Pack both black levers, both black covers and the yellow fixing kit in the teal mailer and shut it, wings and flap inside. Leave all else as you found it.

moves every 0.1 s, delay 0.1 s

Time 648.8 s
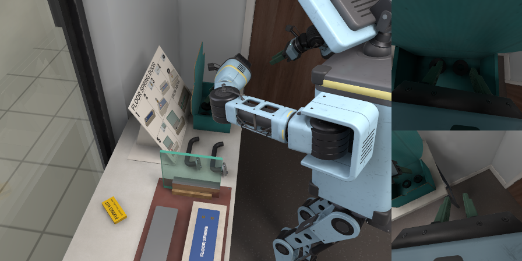C543 R586700576435571527539500592030e693689561 L515716536447583517529499596065e522664453

L495478448500495499500e469488462
L493480447500494499500
L491482446499494499500
L489481446499494499500
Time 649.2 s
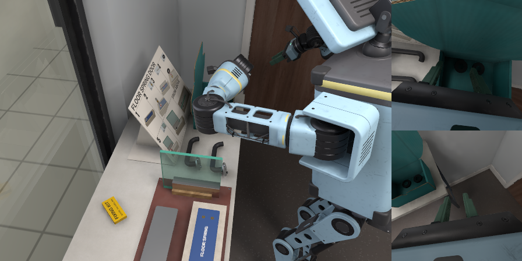C543 R586700576435571527539500592030e693690562 L513707513447584513522498598065e510659436

L486482447499494499500
L484482447499493499500
L481482448499492499500
L478482450499492500500
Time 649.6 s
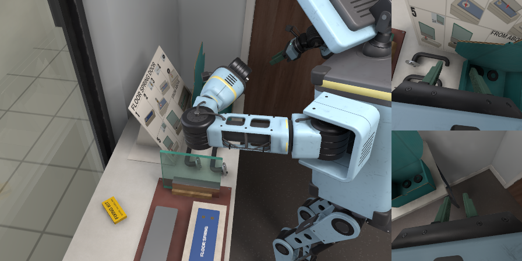C543 R586700576435571527539500592030e693690561 L506699491447584508512498599065e504656416

L475482451499492500500e493486452
L473482452499492500500
L470482454500491500500
L468483456500491500500
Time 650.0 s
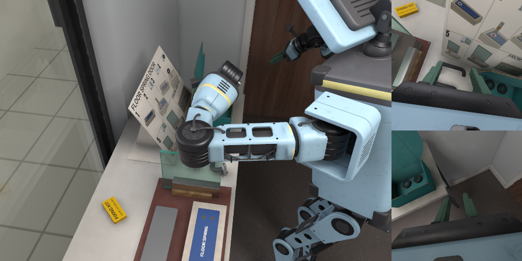C543 R586700576435571528539500592030e693690561 L495691470446584501500498600065e502651395

L465484457499490500500
L463486458499490500500
L462490459499489501500
L460494459499488501500e508493469
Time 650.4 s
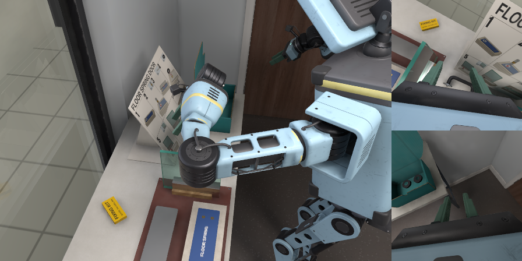C543 R586700576435571528539500592030e693690561 L480685451446584493485499599065e505648379

L460500459499488501500
L460505461500488500500
L460514462500487500500
L462521464499487500500
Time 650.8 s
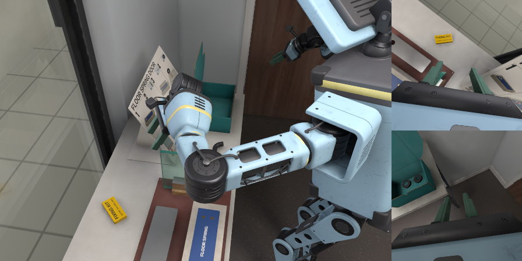C543 R586700576435571528539500592030e693690562 L462688434449584482467500594065e509647369

L465528467500488500500
L467533470500488500500
L469539472500488500500
L472542475500489500500
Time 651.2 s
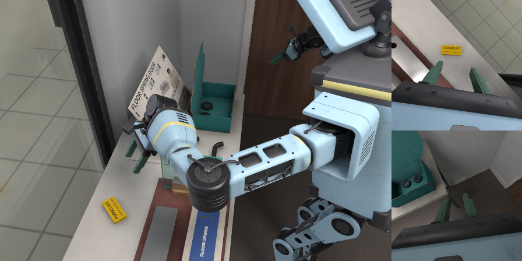C543 R586700576435571528539500592030e693690562 L448702420454584473450500587065e510651367

L475543478501491500500e498508506
L478544481501492500500
L482538485500494500500
L488531490500497500500
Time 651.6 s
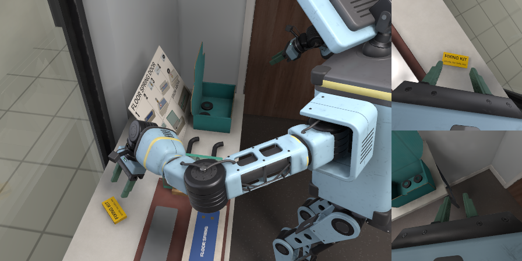C543 R586700576435571528539500592030e693690562 L438720411458585468440501580065e508655370

L493520494
L497509498
hold
hold
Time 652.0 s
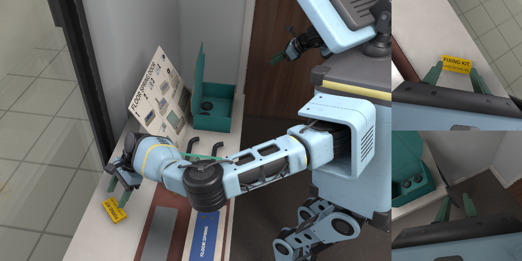C543 R586700576435571528539500592030e693690562 L436725410458585468439500579065e508657372

hold
L499503500500500500540
L498507499500499500540
L497511498500499500540
L495512497500500500528
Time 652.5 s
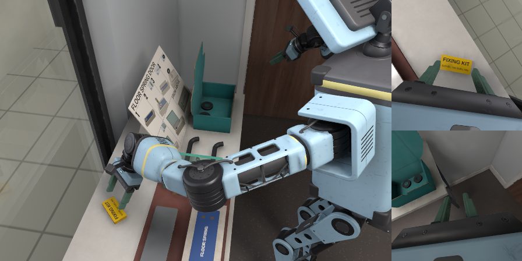C543 R586700576435571528539500592030e693690562 L436727409458585467439500579089e508658373

L494515497500500500500
L494518496
L494518496
L494515496
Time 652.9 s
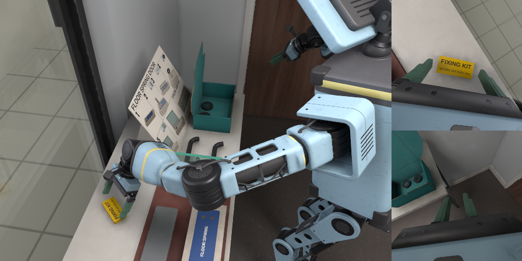C543 R586700576435571528539500592030e693690562 L433734408459585467438500579110e508661375

L496512497
L497508497
L498504498
hold
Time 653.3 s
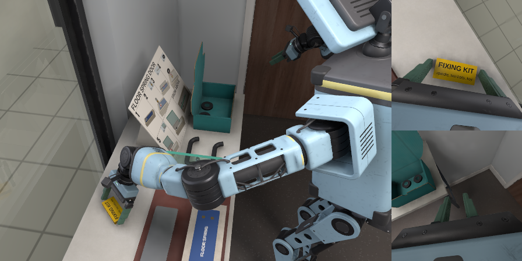C543 R586700576435571528539500592030e693690562 L431738406459585467438500579110e508663377

hold
hold
L500500500500499501473
hold
L500501500500500500500
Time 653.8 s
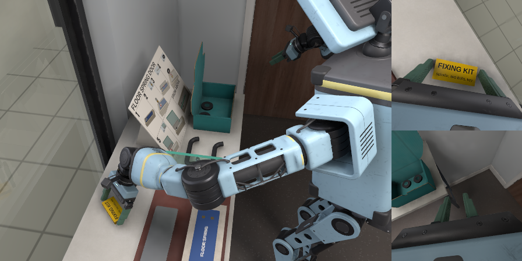C543 R586700576435571528539500592030e693690562 L431738406458585467438500578095e508663377

hold
R498498500500501500500 L502495502
R494493501500503500500 L506485505
R490487502500504501500 L506471507501502499500
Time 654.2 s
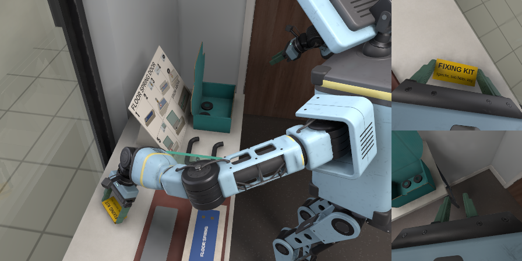C543 R585699576435571528540500592030e691690562 L432737407458585467438500579094e508662376

R486482503500506501500 L503459507502505498500
R483479504501508501500 L499451508504509497500
R481476504501509501500 L494447508505512496500
R480476503501509501500 L493447509505514496500e502480490
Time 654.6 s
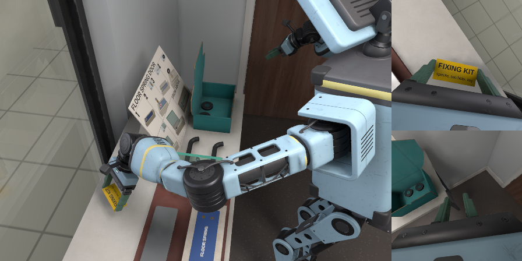C543 R578691577437569535549500587030e678690564 L433718410458587475446498584094e509655369

R480475504501509501500 L496447513505516497500
R480474504500509501500 L502449519504518499500
R480475504500508501500 L508453524503519501500
R481475504501508501500e471481508 L515458530503518503500
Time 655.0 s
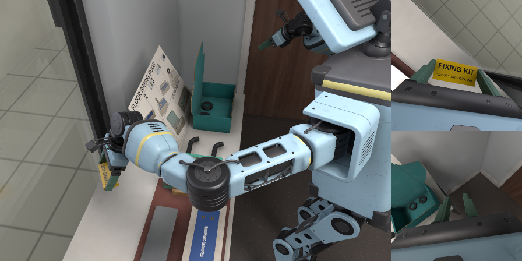C543 R570680579441568543560500580030e662687566 L432696417456590491469494595094e510648366

R483478503501507501500e478476510 L521464534502518504500
R486481503501506501500e483478509 L526468538501518506500
R489487502500504501500e488484506 L529473540500517507500
R494491501500502501500e493489503 L531477541500516507500
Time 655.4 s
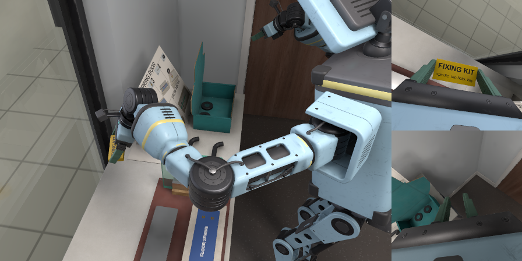C543 R563671580445567550567500574030e654678570 L442681432449586506496491600094e510646364

L532479543501517508500
R500500500 L532481544501517508500
L532482545500516508500
L532483545500516508500e493495517
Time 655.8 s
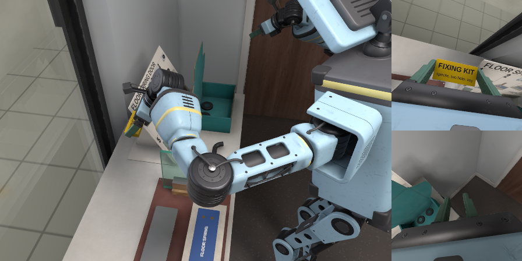C543 R562669580445567550568500573030e653677570 L455672450442579519522492597094e509645369

L531485546501516508500e493494519
L531486547501517507500
L531486548501518507500
L528486547501517506500
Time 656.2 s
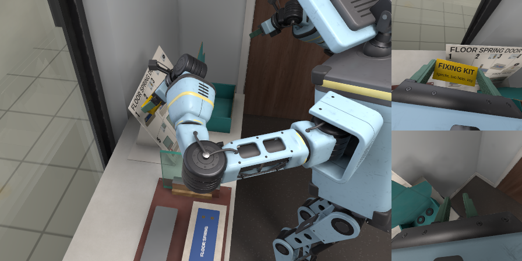C543 R562669580445567550568500574030e653677570 L469665471440572534546496589094e505643378

L525487546501516506500
L520489539501514505500
L515492529500511503500e497495517
L509495518500507502500
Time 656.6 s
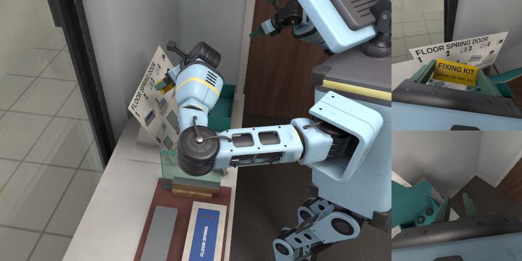C543 R562670580445567550568500574030e653677570 L478660489443567548564500577094e503642389

L504498507
L501500501
hold
hold
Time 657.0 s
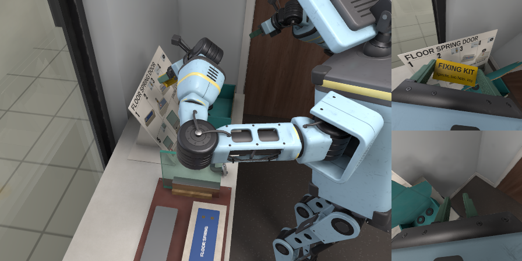C543 R561669580445567550568500574030e653677570 L480659492445567550567500574094e503641390

B500499501
B500497504
B500493507
B500488511
B500484515
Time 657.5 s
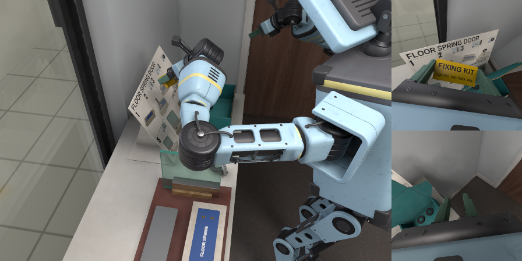C543 R560669580444567549566500575030e653677572 L481660491444567549566500575094e506642389

B501481520
B501478523
B501475526
B501472528
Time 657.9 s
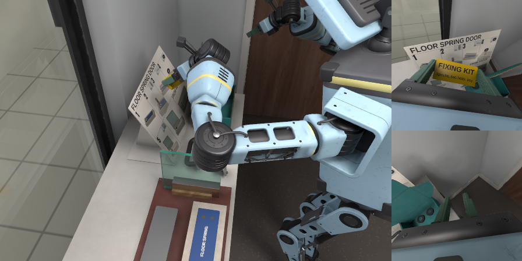C543 R557669583441567546561500579030e650677581 L484660488441567545561500579094e516642388

B501470531
B501467534
B501465536
B501464537
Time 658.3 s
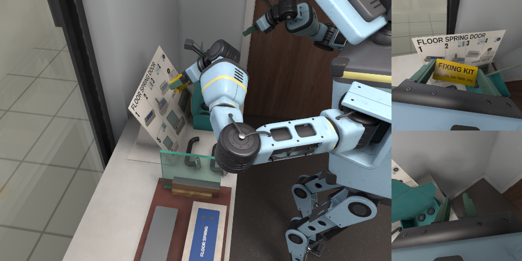C543 R553669585437567539553500585030e645677592 L489659484436567539552500585094e531642388

B501462539
B502461540
B502461540
B502462539
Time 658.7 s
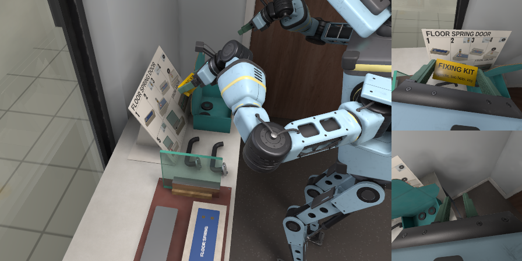C543 R548669588432567532543500590030e638677606 L496659479432567531542500591094e549642389

R499500500 B501462539
B501462539
B501463537
B502465535
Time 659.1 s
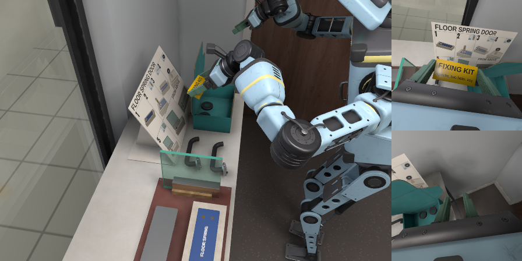C543 R542669590429567524532500595030e629677618 L504659476429567523531500595094e566642392

B502468533
B501470532
B501472529
B500474526
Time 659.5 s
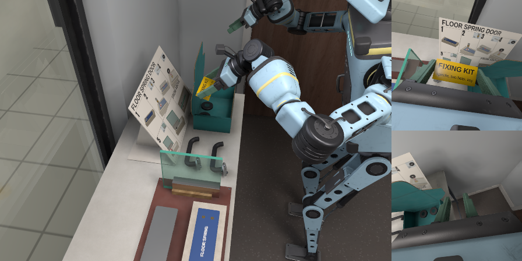C543 R536669591427567517522500597030e621677627 L509660474427567516522500598094e579642396

B500478523
B500481520
B501485515
B501489511
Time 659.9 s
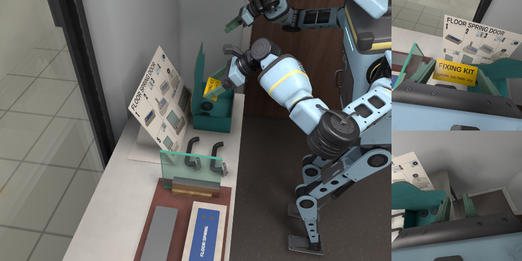C543 R533669591426567512517500599030e616677633 L513659473426567512516500599094e588642400

B500493508
B500496504
hold
hold
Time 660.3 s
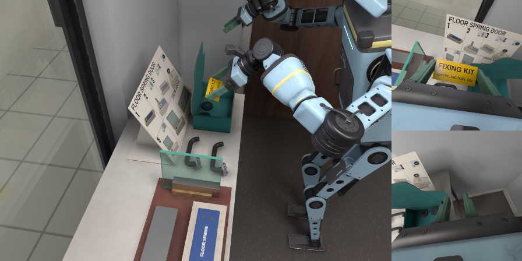C543 R533669591426567511515500599030e614677634 L514659473426567511515500599094e590642401

hold
hold
hold
R500502500 L500501500
R499508500500500499500e499506501 L499508500500500499500e496513501
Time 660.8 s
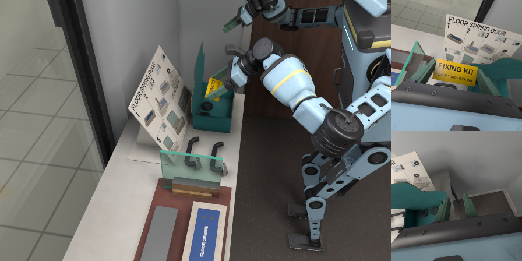C543 R532670591426567511515500599030e614677634 L514660473426567511515500599094e590642400

R499517500e496514503 L499517500e492527502
R499524500500500499500e492523504 L499525501e489538502
R499524500500500499500e491527504 L499524500500500500500e489541502
R500524500e493527503 L500525500e490541502
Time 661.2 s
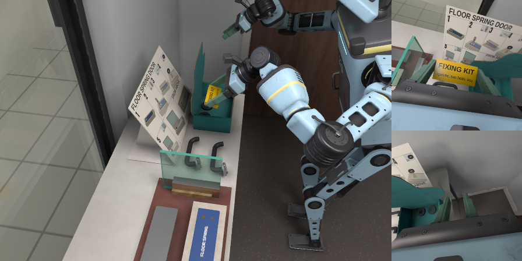C543 R532680591428568511515500599030e612686635 L513670473427568511515500599094e586656401

R501523500e494526503 L500523500500500500500e492537502
R501520500e494524503 L500519500e492532502
R500518500e493523502 L500518500e493530502
R500518500e494523502 L500518500e494530502
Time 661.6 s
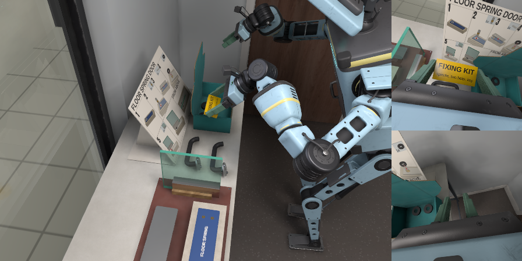C543 R532689591428568511515500599030e609697636 L514679473428568511515500599094e583671402

R500518499500500501500e494522501 L500517500e494528502
R500517500e495521501 L501517500e495527502
R500518500e496521501 L501518500500500501500e495528502
R500517500e496520501 L500518501e496527502
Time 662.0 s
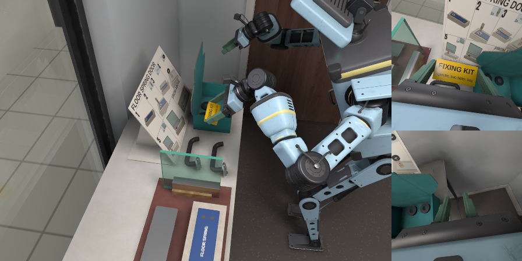C543 R532697591427568511515500599030e607706637 L514687473427568511515500599094e581684402

R500518500e496519501 L500518500e496526503
R500517500e496519501 L500516500e496525503
R500518500e497519502 L500518500e496526503
R500517500500500501500e497519502 L500517500500500501500e496526503
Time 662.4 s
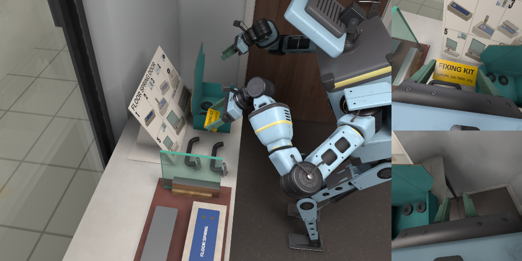C543 R532705591427568511515500599030e606715637 L514695473427568511515500599094e579695404

R500516500e497519502 L500517500e496527503
R500514500e495517501 L501514500e495525505
R500508500e496511501 L501508500e495519505
Le497510504
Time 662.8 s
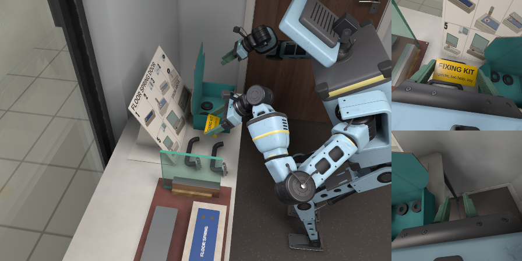C543 R532711591427567511515500599030e604721638 L514701473426567511515500599094e577705405

hold
hold
hold
hold
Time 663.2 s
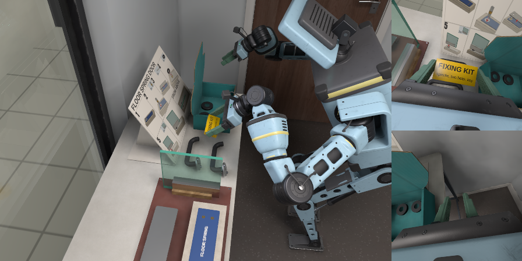C543 R532710591427567511515500599030e604721638 L514701473426567511515500599094e577706406

L500502512500499498500
L501503525499498496500
L501507537499498494500e477495531
L501511544499498493500e477484531
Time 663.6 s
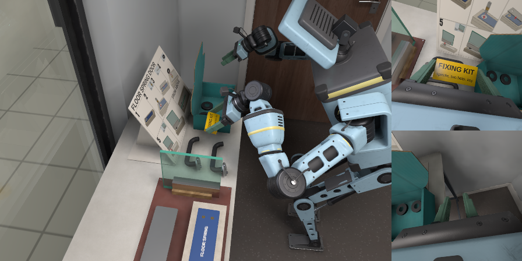C543 R532711591427567511515500599030e604721638 L514702482430571509513500599094e570705414

L501514547500497493500e478481534
L501515547500497494500e481482534
L502514548500498494500e483482536
L502512549499498495500e484484541
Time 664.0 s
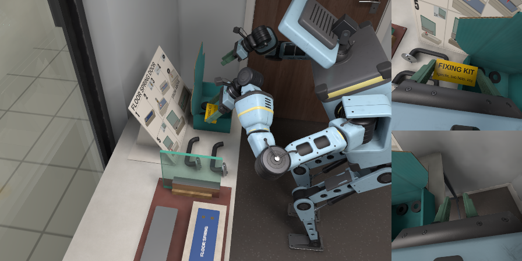C543 R532711591427567511515500599030e604721638 L514708502437577506508500600094e561697429

L503508550499498495500e486487545
L504505549500499496500e489484545
L504502547500499497500e493485542
L503502543500499497500e496491541
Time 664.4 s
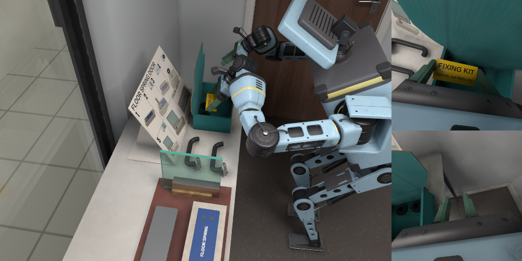C543 R532711591427567511515500599030e604721638 L515711523442581503506501600094e556690449

L501505533500499498500
L500509521500499499500
L499506509
L500502502
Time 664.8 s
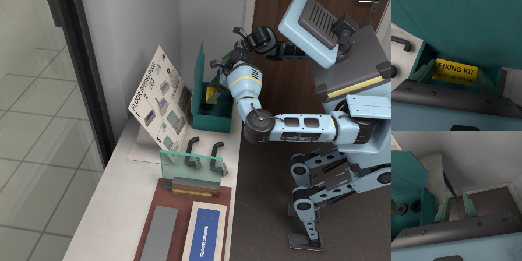C543 R532711591427567511515500599030e604721638 L515713534444582502504501600094e555690459

hold
hold
L498511500
L495524500
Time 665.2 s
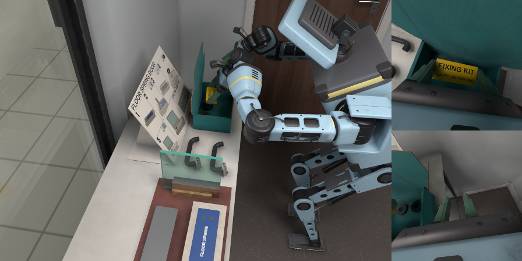C543 R532711591427567511515500599030e604721638 L515715534443582502505500600094e555691459

L493533499
L492535500
L493531500
L494525500
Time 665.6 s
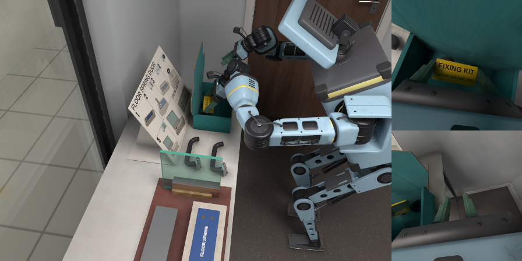C543 R532711591427567511515500599030e604721638 L512729534444583502504500600094e556699458

L496518501
L497514501
L499507500
L500502500
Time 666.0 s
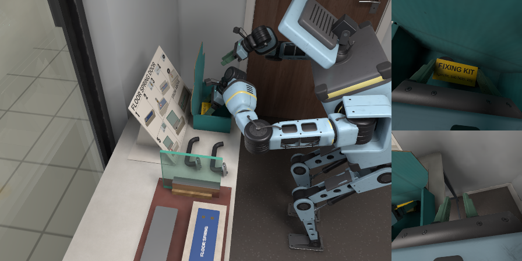C543 R532711591427567511515500599030e604721638 L510735534443582502505500600094e556702458

hold
L500502500500500499500
hold
hold
L500500500
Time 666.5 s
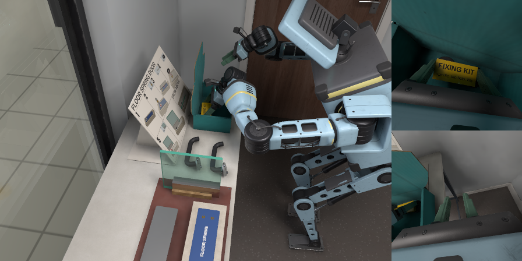C543 R532711591427567511515500599030e604721638 L510735534444583502504500600094e556702458

hold
hold
hold
L500500500500500500510
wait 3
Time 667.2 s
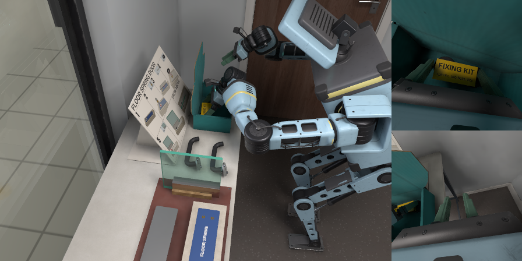C543 R532711591427567511515500599030e604721638 L510735534444583502504500600104e556702458

hold
R502494499501497500500e501492505 L501494500
R504486499501494499500e501481511 L503487499
R506477499502490497500e501470516 L506477499500501500500
R508472497502487496500e502463517 L509470499500502500500
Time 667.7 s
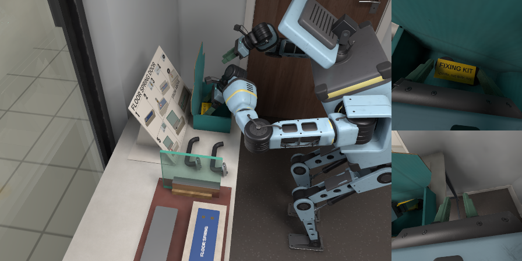C543 R534705591427568506507498600030e604714642 L512729534444583503505500600104e556699457

R508470497502485496500e503463514 L513466499498507499500
R507471497502485495500e501471509 L515467498497513498500
R506473498503485495500e500474506 L515474498496516497500
R506473498503485496500e502475507 L514482497496518496500
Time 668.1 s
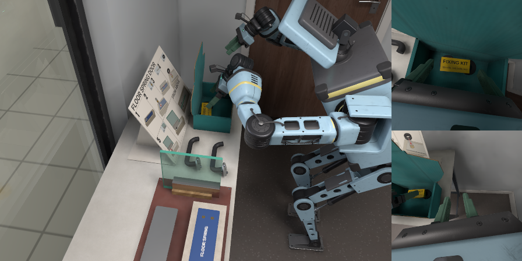C543 R537693590432573494484494599030e605700646 L518716533447584508521504598104e556692455

R505475498502485496500e501477504 L512488495495518496500
R504477498502485496500 L510490492495518496500
R502479499503485496500e498481499 L507492488496518496500
R501481499503484496500e499481500 L506493484496518496500
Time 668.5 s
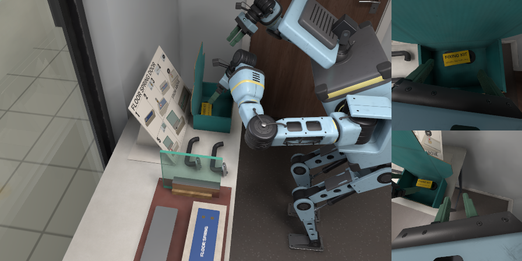C543 R538683589439578483462491592030e605691647 L522711530456588516547508588104e556689449

R500483499502485496500e499481499 L503493477496517496500
R498485500502485496500e495488496 L500494470495517496500
R496487500503485496500e496487496 L494495462495517497500
R495492500503485496500e495485495 L490497456495518496500
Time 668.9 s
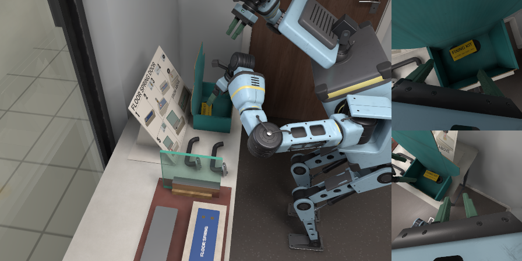C543 R538676589450582473442491581030e603685646 L523709517465592519569511572104e558688437

R493493501503485496500e497486496 L486496453495518496500
R491497502503485496500e494488494 L484500452495517496500
R488497502502485497500e494486494 L480499454495517496500
R487504502502485496500e491492492 L480504456494518495500
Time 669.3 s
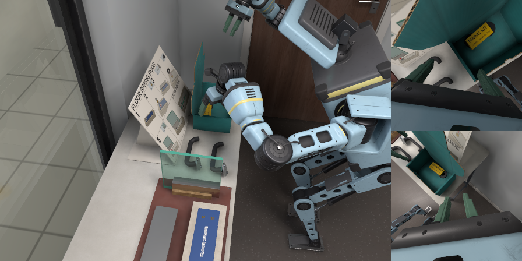C543 R534675590462586467425492565030e601679644 L516709496477595520586511550104e563689424

R485504503503485496500 L479501462495518497500
R483508504503485496500e488493487 L479505464495517497500e502499495
R481509504503486497500e490490487 L479507467494517496500
R480510504503486497500e488491484 L479507470494517496500
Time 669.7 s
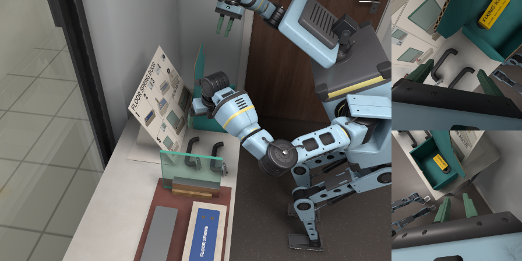C543 R527677591475590464412494547030e596675638 L507710480487598517596508525104e564688421

R478513503502485496500e486490480 L479508473494518497500
R477515503502485496500e485489477 L479510474494518497500
R476517501503486497500e483490473 L479515476495517497500
R476520499503487498500 L480521479495516497500
